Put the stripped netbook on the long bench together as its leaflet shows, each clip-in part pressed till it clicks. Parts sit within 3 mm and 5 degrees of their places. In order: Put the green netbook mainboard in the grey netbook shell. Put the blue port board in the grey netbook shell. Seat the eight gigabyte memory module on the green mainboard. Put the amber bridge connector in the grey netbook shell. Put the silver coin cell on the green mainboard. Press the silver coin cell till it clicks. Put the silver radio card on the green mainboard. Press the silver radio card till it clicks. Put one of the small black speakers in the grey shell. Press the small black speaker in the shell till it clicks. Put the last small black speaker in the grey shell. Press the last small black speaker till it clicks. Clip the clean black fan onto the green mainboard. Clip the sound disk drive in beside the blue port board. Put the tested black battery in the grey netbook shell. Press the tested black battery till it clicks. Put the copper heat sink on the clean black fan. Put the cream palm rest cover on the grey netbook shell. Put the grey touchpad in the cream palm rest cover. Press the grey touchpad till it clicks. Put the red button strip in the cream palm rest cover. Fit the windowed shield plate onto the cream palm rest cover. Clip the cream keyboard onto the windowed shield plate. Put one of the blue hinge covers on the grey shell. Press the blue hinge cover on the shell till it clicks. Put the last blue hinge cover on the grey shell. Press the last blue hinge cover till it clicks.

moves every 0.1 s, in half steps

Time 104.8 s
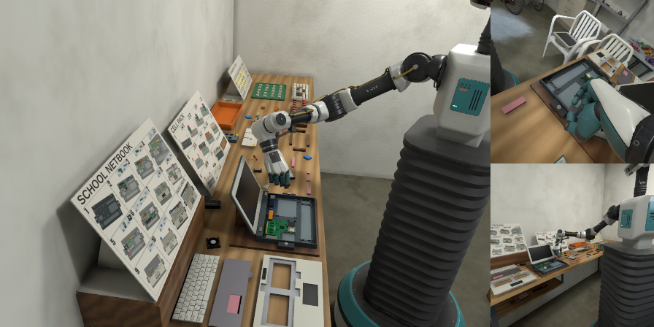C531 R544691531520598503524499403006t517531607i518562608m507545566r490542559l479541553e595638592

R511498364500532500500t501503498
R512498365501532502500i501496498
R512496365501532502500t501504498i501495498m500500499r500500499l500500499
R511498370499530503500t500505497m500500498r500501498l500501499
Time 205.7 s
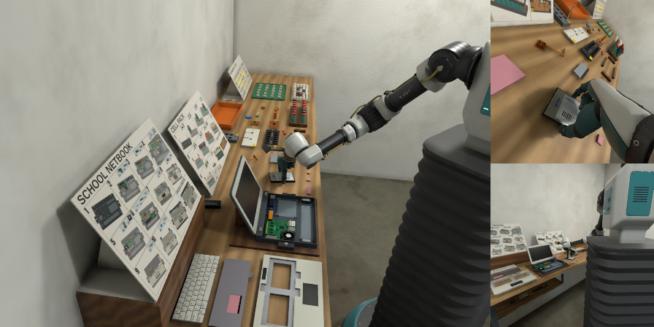C531 R547703572500600500492500600043t515507625i515587626m506543570r490540562l479540556e626633566

Rt500516499m500500497r500500497l500500498
Rm500500497l500500498
Rm500500497r500501497l500501498
hold
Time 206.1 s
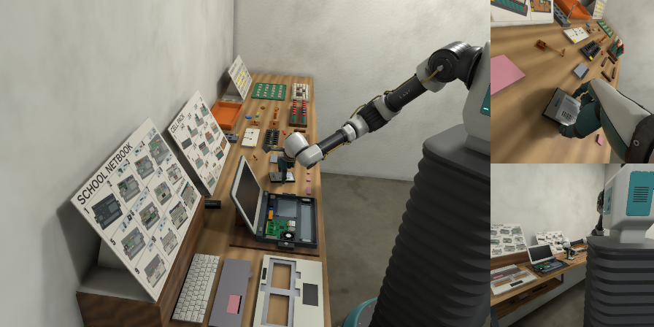C531 R547703572500600500492500600043t515507625i515586626m506544566r490541559l479540553e626633566

R501492497m500500497r500501498l500501498
R499474498
R500450496500498500500t501516499m500501498r500501498
R500420487500490500500
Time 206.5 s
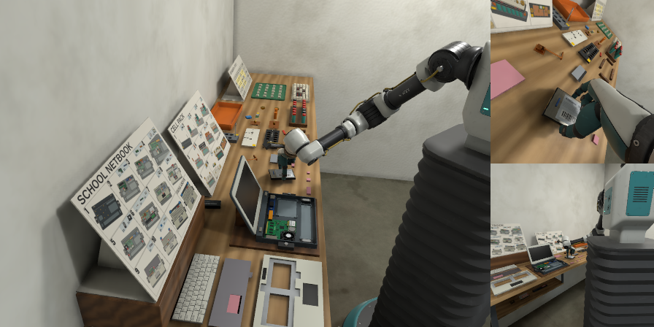C531 R547698571499600500491500600043t515507625i515586626m506544563r490542556l478541552e625631569

R501408470500478500500
R500428438500458500500
R501462412500442500500
R501490395499430498500
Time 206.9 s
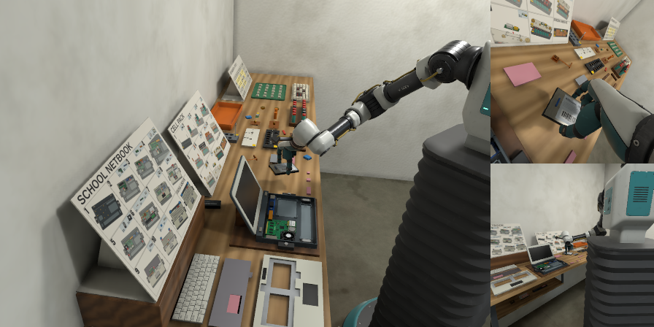C531 R547687562499600500469500595043t515507625i515586626m506544563r490542556l478541551e626625576

R501496393500426500500
R498498392500426500500
R499498394500428500500
R501498393500426500500
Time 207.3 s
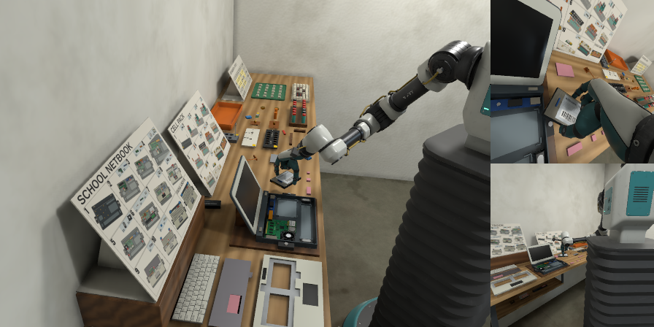C531 R547687542500600500429500570043t515507625i515586626m506544563r490542556l478541551e633634569

R501496393500426500500
R500498397498428501500
R499502404498434501500
R499516423498446501500
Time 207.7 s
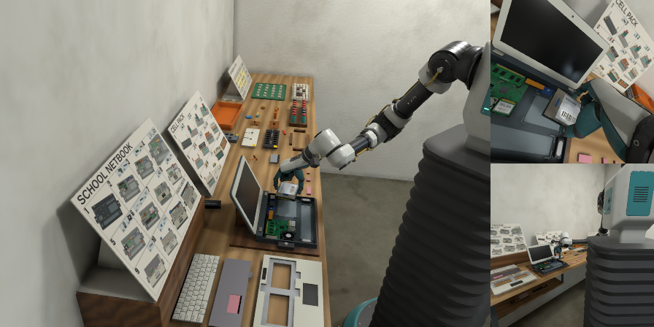C531 R546687521500600500403500526043t515507625i515586626m506544563r490542556l478541551e637641562

R501528446498464501500
R502524471498482501500
hold
hold
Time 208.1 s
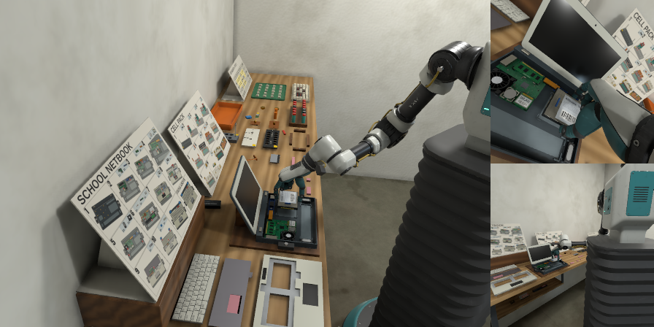C531 R546691516499600499401499514043t515507625i515586626m506544563r490542556l478541551e639644557

R500498500500500500500
hold
hold
R502510499
R502522499
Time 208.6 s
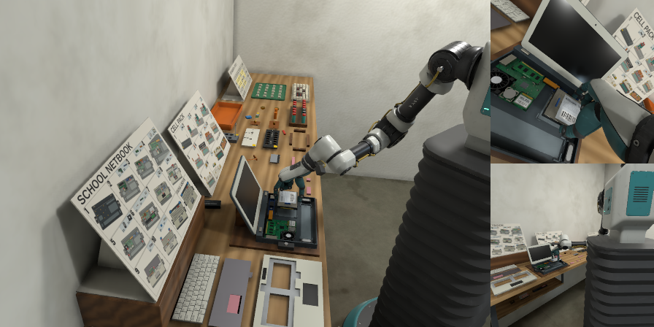C531 R546691516499600499401499514043t515507625i515586626m506544563r490542556l478541551e640644557

R502530499502500499500
R501526497
R501516497
hold
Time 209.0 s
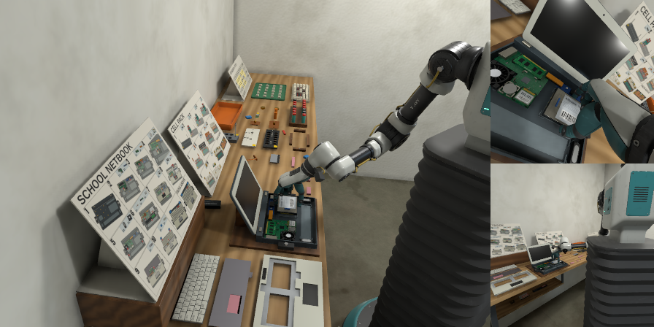C531 R547697516500600500401500514043t515507625i515586626m506544563r490542556l478541551e641645554

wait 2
R502498499
R501502497
R501504497498502501500
R501506497
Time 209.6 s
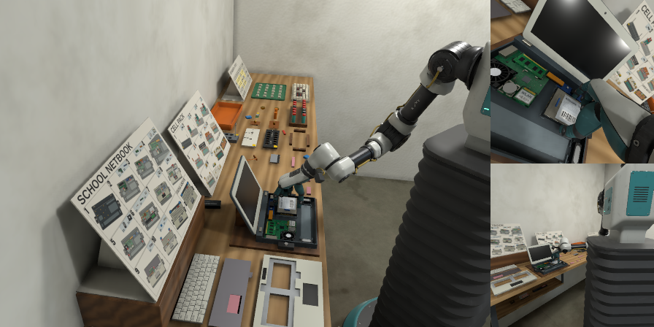C531 R546698516500600500401500514043t515507625i515586626m506544563r490542556l478541551e641646554

R502506499
R502506499
R501504497
hold
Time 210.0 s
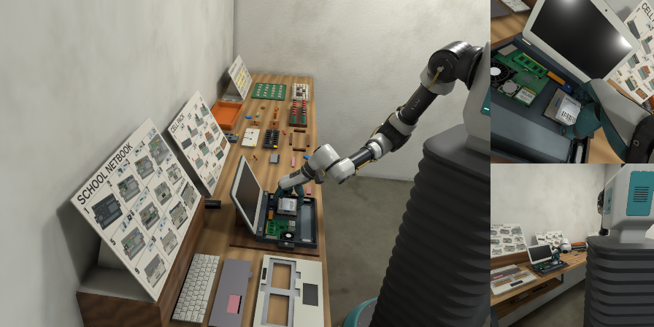C531 R547699516499600499401499515043t515507625i515586626m506544563r490542556l478541551e642646553

R501496497t502517499r499501500l500501499
R500496500
hold
hold
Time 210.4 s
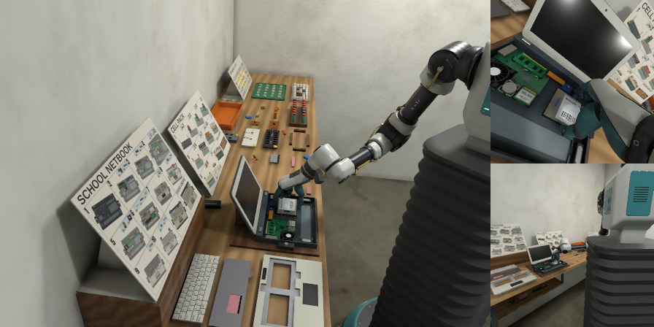C531 R547699516499600499401499515044t516506625i515586625m506544563r490543556l478542551e641646553

hold
hold
R501498497t501511500i500490500
Rt500503500i500498500
Rt500498500i500502500
Rt500496500i500504500
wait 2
Rt501500500i500504500
Rt500501500i500505500
R499494498502500499500
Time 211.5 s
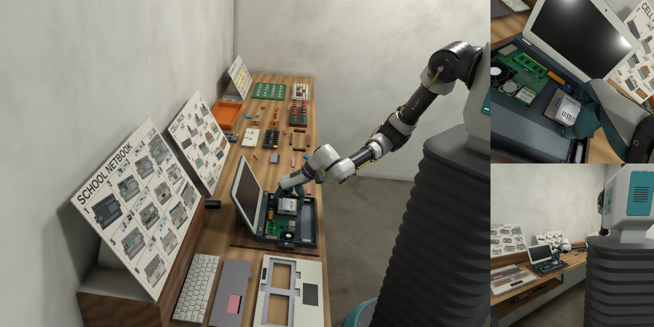C531 R547699516499600499401499515048t516503625i515587626m506544563r490543556l478542551e642646553

R499484498501498497500i500506500
R499476496i500506499
R499478496502498499500i500505499
hold
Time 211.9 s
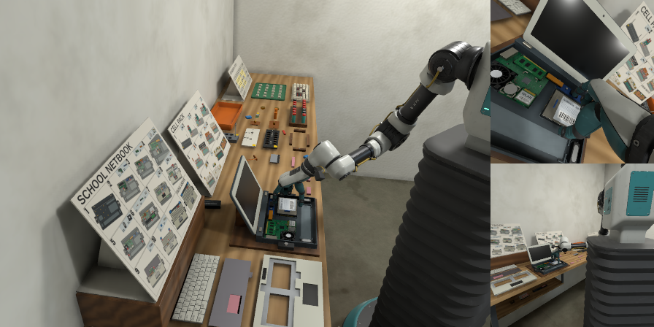C531 R547696516500600500401500514050t516503625i516593625m506544563r490543556l478542551e640645554

Rt500499500i500501500m500499503r500499502l500499501
Ri500498500m500500506r500500504l501497503
Rt499502500i499496500m500499511r500498509l501497509
Rt499511500i499487500r500498508
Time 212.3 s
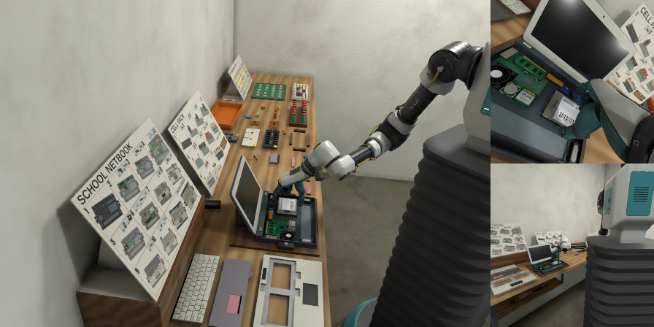C531 R547696516500600500401500514047t515504625i515590625m506543572r490541563l479539557e640645554

Ri500487500m500500505
Rt500510500i500489500
Rt500502500
Rt500502500
Rt500502500
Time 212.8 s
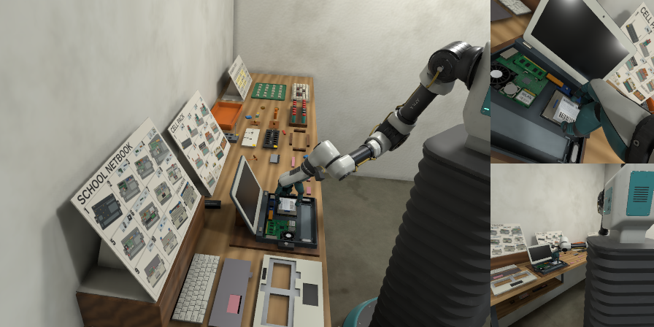C531 R547696516500600500401500514030t515515625i515577625m506543574r490540566l479539560e640645554

Ri501496500m500500499
Rt500501500i500499500m500500499
Rt500501500i500501500m500501500
Rm500500501
Ri500501500
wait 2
R501500497
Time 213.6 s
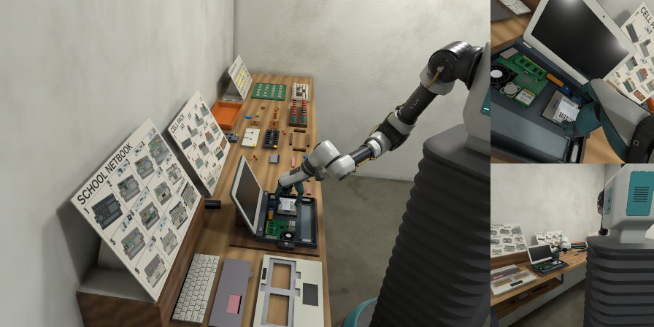C531 R547696516500600500401500514028t515517625i515577625m506544575r490540566l479539560e640645554

R501504497
R501510497
R502514499
R504520499
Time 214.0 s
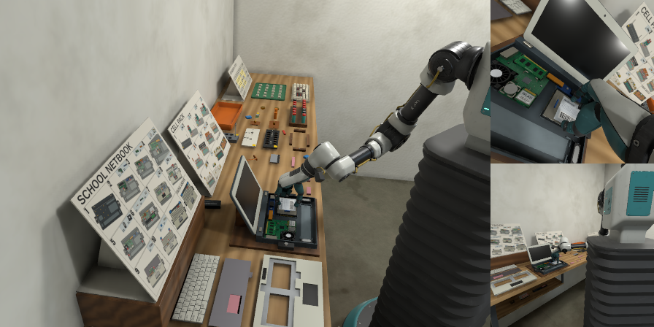C531 R546697516500600500401500514028t514516625i515576625m506544575r490540566l479539560e641646553

R504528499
R502532499
R503534501t502500500
R504536500t502501500i501501501
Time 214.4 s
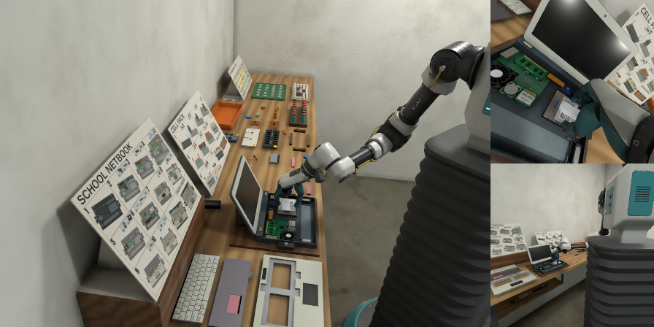C531 R546697516499600500401499513029t513516624i514576625m506543575r490540566l479539560e640646553

hold
Rt503502500
R507534502t503503500i502503501
R507524502
R507512502t504504501i502504502
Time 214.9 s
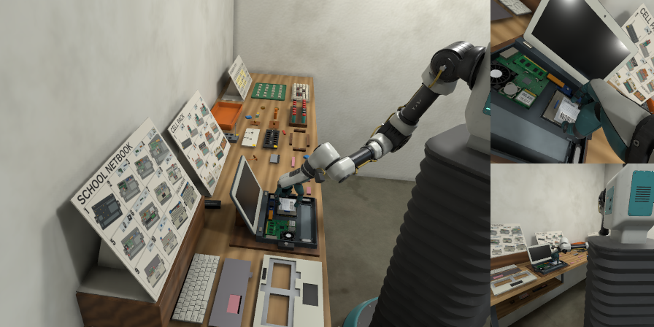C531 R546697516499600500401499514029t514515624i515575625m506543575r490540566l479539560e640646553

R506498500
R506482498t503504501i501504501
R503462497t501502500
R501444497t499499500i500501500
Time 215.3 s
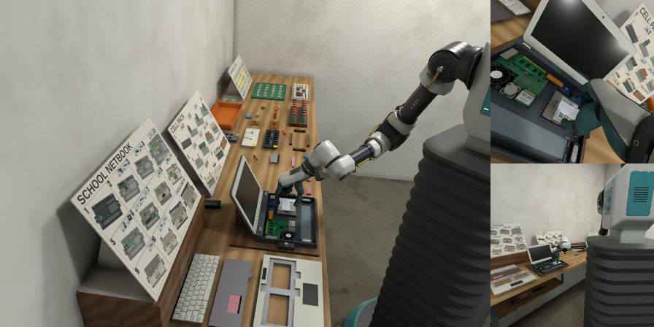C531 R547695516500600500401500514027t517519625i516579626m506543575r490540566l479539560e640645555

R504446499t498498499i499498499
R504460499t498498500
R501478497
R499490498
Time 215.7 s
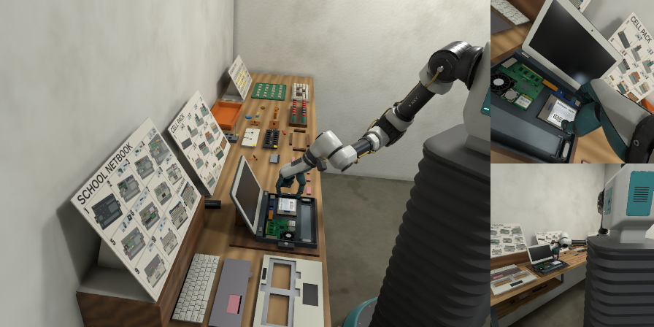C531 R547687516500600500401500514028t515517625i515577625m506543575r490540566l479539560e638643558

hold
hold
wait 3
Rt500497500i501504501m500500504
Rt500488501i503514502m499503520
